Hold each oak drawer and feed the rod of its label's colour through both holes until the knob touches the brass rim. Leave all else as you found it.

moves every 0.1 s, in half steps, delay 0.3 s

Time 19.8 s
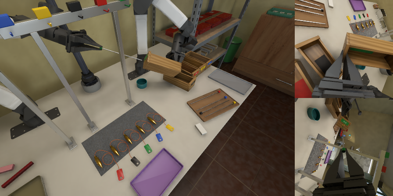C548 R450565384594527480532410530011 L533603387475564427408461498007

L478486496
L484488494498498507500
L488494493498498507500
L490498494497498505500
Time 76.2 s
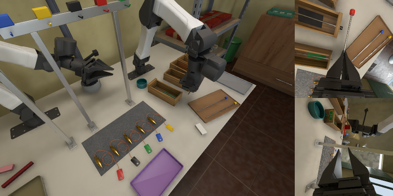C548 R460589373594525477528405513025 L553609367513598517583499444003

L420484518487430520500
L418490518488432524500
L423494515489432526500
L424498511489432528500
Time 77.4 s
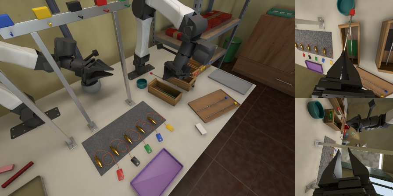C548 R460589372594525477528405512025 L516605373465593486577537552003

L435492497496438538500
L437492497495440541500
L439492498495442541500
L444490501496444538500
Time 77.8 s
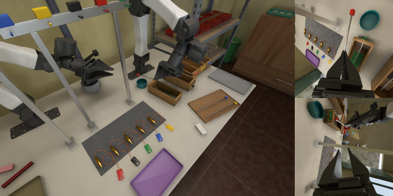C548 R460589372594525477528405512025 L505604372454584470545551573003

L452490501496450536500
L461492500495456535500
L467494501496464530500
L473496501496472524500
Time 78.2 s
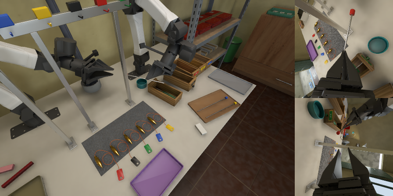C548 R460589372594525477528405512025 L495603372450571450502559581003

L482496501498482515500
hold
L496496499497496505500
L498494499
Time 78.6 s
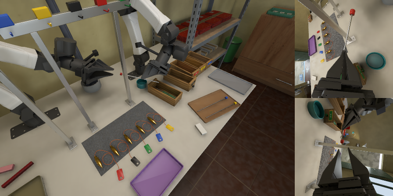C548 R460589372594525477528405512025 L490603372451564441480558579003

R503498495
R519504501502500499500 L498496499
R537512506500500500500 L499496498499500502500
R546518508
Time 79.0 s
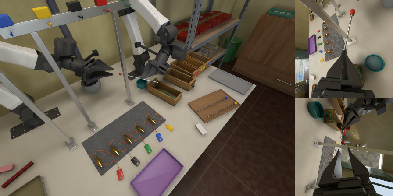C548 R460588372594524477528405512025 L490603372451563440479558579003

R546512508
R533500506
hold
R511492503
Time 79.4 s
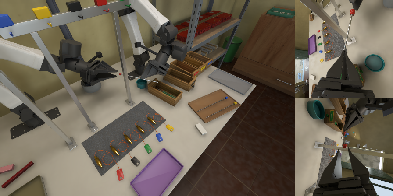C548 R465592373594525477529405513025 L490603372451563440479558579003

hold
hold
R509490504
R511486503
hold
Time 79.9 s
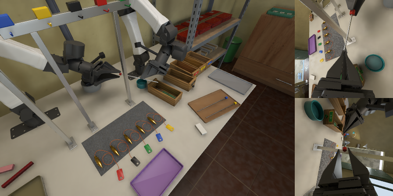C548 R467592373594525477528405513025 L490603372451563440479558579003

R509494502500498500500
hold
hold
R505496503500500500476
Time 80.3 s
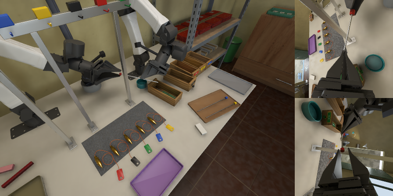C548 R468591373594524477528405512025 L490603372451563440479558579003

hold
hold
hold
hold
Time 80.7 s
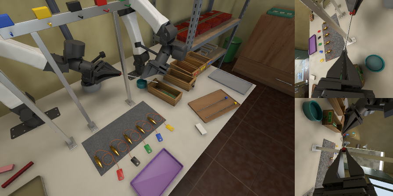C548 R468591373594525477528405512011 L490603372451563440479558579003

hold
R505494503 L500498500498500501523
R504494501501500498500 L501494502
L504478515
L515462531501498498500
L542470555514488490500
R501490502 L569490576531478483500
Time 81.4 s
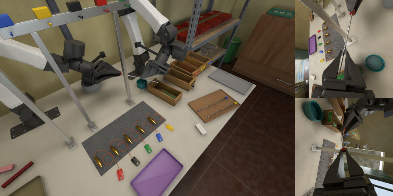C548 R468591373594525477528405512011 L490603372451563440479558579026

R487470504504498499500 L587512596544470480500
R468444505506498498500 L594520607550466480500
R451410501508496498500 L600524614552464479500
R441388498510494497500 L603524617554464479500
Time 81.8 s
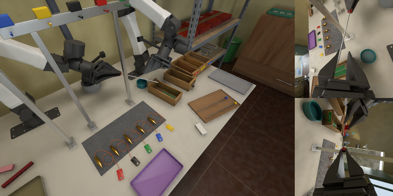C548 R468591373594525477528405513011 L497600382459571443474550582026

R433382491510494499500 L602526623556462478500
R428388489510494499500 L601524626556460478500
R424396488508492500500 L600522628554460479500
R422400488508492500500 L599518626550462480500
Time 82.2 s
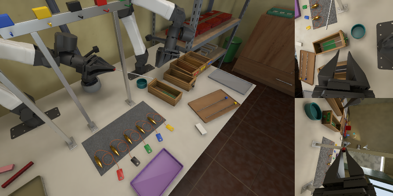C548 R460580373594527481530405511011 L514604400479590462461528588026

R426406489508492500500 L592514616545466481500
R433416491506494500500 L578516601539470483500
R453434496504494499500 L557522578530476488500
R473452499502494499500 L536528556523482494500
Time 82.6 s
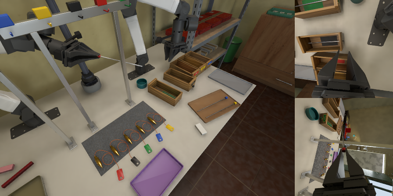C548 R449566372595529486531405509011 L528607418494599485446509584026

R487468499503496497500 L522522535
hold
R496482501503498497500
hold
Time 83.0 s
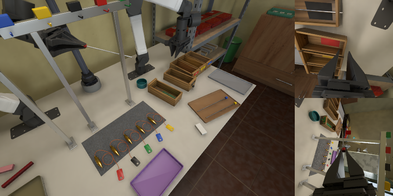C548 R440556371595531491532406510011 L538611433502600505435498576026

L499510502
R498490501 L498526501502500501500
R500492500502500499500 L500544500502502501500
L500558500502502501500
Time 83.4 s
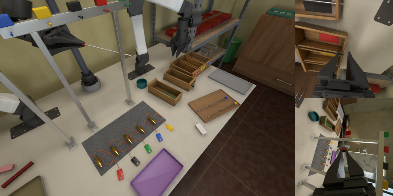C548 R440555371595530491531405510011 L539611434503600506434498575026

L500564500502502501500
L498558499
L496550499
L496532499
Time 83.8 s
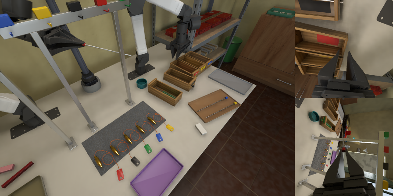C548 R440555371595531491531406510011 L540618434504600507435497576026

L496520501501500502474
L498508501
L498502501500500500500
hold
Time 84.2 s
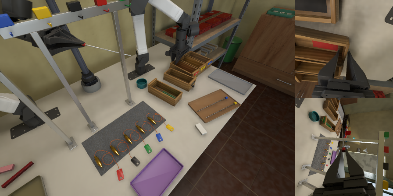C548 R440555371595531491531406510011 L540624434504600507435497576026

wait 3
L503468495499502496500
L508432490496506495500
L508396483495510491500
L510382476492518486500
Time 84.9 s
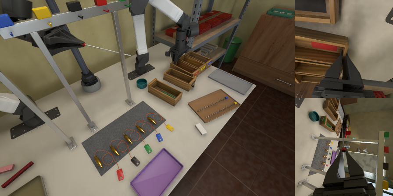C548 R440555371595531491531406510011 L540625434504600507435497576007

L504406462485532481500
L498442449476546480500
L496468439471556477500
L497474437470560475500
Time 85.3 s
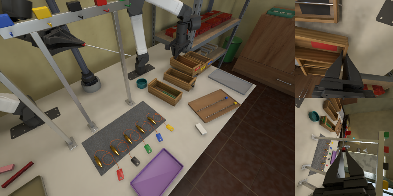C548 R440555371595531491531406510011 L539611432507600505440500580007

L493476436470562475500
L491478436471562477500
L488478435469562477500
L484476434469562479500
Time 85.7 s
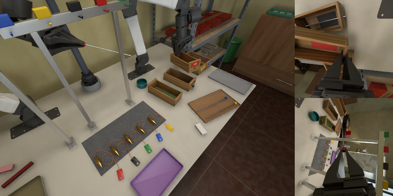C548 R440555371595531491531406510011 L539605423517598487468518593007

L482476434467562480500
L481476437467562478500
L479478437467562478500
L476478436466562476500
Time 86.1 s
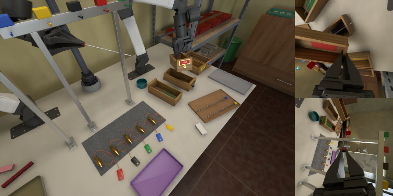C548 R440555371595531491531406510011 L538602414520592466505533594007

L475480432467560478500
L473482433466560480500
L471480431466560480500
L469480434466558480500
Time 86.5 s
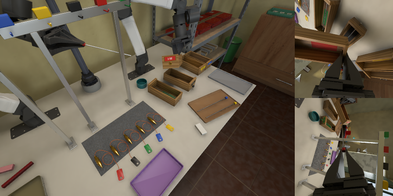C548 R440555371595531491531406510011 L536600406517584448538543582007

L472476437467556478500
L473474441467554478500
L475474447469550479500
L474476451473544485500
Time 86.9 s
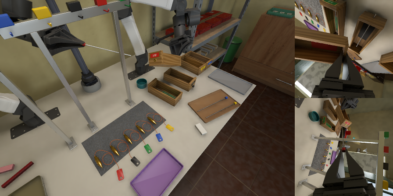C548 R440555371595531491531406510011 L532597395505571430572546552007

L466476460478532489500
L458474468481522493500
L463478479487512497500
hold
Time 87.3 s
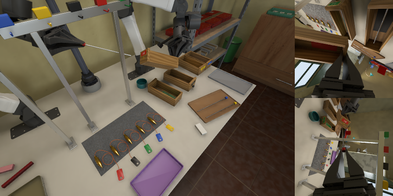C548 R440555371595531491531406510011 L529595389494562422587541526007

hold
hold
L479490491
L475490490494500508500
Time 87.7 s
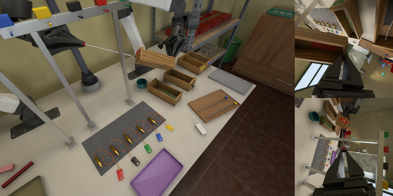C548 R440555371595531491531406510011 L525593386490559420591538516007

L470488490
L468486490
L466484491
L466484491
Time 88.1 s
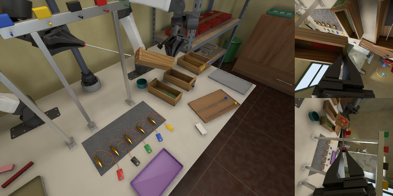C548 R440555371595531491531406510011 L524593386489559420591538515007

L473488491
L479490491
hold
hold
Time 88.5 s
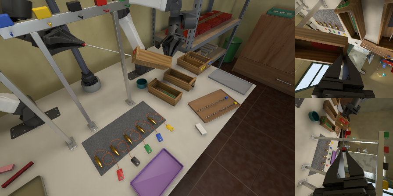C548 R440555371595531491531406510011 L521592385489559420591538516007

L486486494495500505500
L486480494497500503500
L481482493
L481486493497498505500
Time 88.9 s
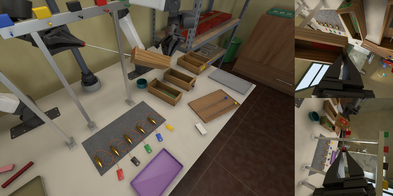C548 R440555371595530491531406510011 L520591385489559420591538515007

L489482491496498501500
L493480489496500499500
L492488492496500501500
L489494497
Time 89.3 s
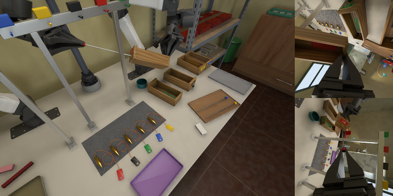C548 R440555371595531491531406510011 L519590384490559420591538516007

L492492500497498503500
L493490504497498503500
L493488506
L495488504497498505500
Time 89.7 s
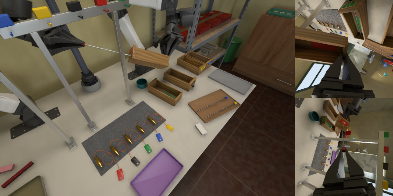C548 R440555371595531491531406510011 L519590384490559420592537515007

R502492499503502497500 L489488497
R501492498 L481488491495500505500
L481488491
hold
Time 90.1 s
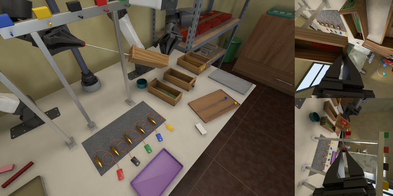C548 R440555372595531492531406510011 L518590385490559420592537516007

hold
hold
R516502500501502498500 L490492492
R536512503 L489492491495500505500
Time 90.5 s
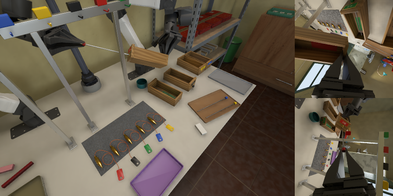C548 R440555371595531492531405509011 L517589385490559420592537516007

R565524509500502500500
R587532515
R602528517501500498500 L492492494
R607524518503500495500
R607522518
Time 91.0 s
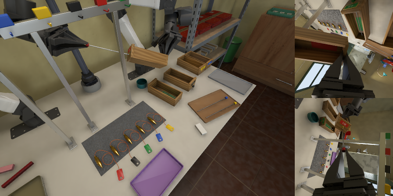C548 R444557372595530491531405509011 L517589384490559420591537516007

R603524519
R588516517
R566508513
R542498509
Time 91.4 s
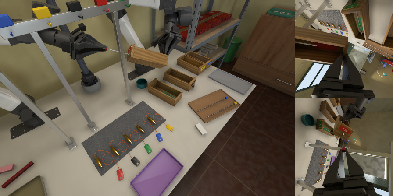C548 R463563375595531491531406510011 L517589384490559420591538516007

hold
hold
hold
R504488501 L486492495495500505500
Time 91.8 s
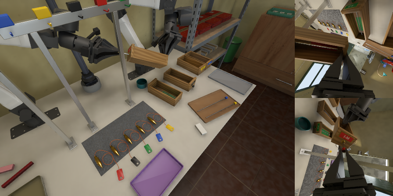C548 R472567377595531491531405509011 L517589384490559420591538516007

R501490502501502498500 L478492496497500505500
L473490493
L471490493498500507500
L476492494
L481492497
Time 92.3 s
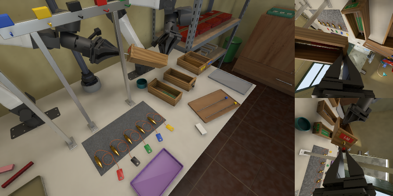C548 R472567377595531491531405509011 L516589384490558420591537516007

L482492495496500509500
L481492491494502510500
L481492493493500512500
L482492497493498512500
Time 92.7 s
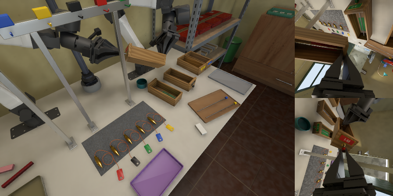C548 R472567377595531491531405509011 L514588383490558420591537516007

L485490500494496510500
L485486500495496505500
L481482493495500505500
L478480487492504510500
